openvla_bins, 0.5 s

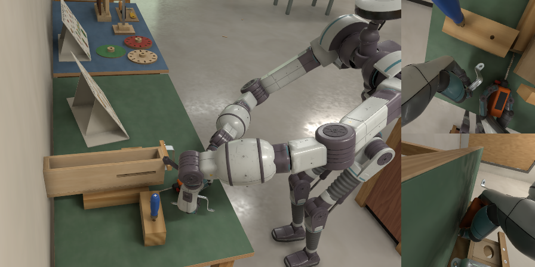R -68 204 1488, -91 39 -9, 33 59 -74, 36, tips 26 30 153, 30 87 155, 5 85 154. L -22 231 1370, 25 8 96, 24 -97 2, 1, tips 22 -47 153, 29 -69 155, 5 -69 154. Base. Camera 1888, 13 -79 -60

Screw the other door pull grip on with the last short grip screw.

128 128 127 128 128 128 44 128 128 128 128 128 128 128 128 128 128 128 128 128 128 128 0 128 128 128 128 128 128 128 128 128 128 128 128
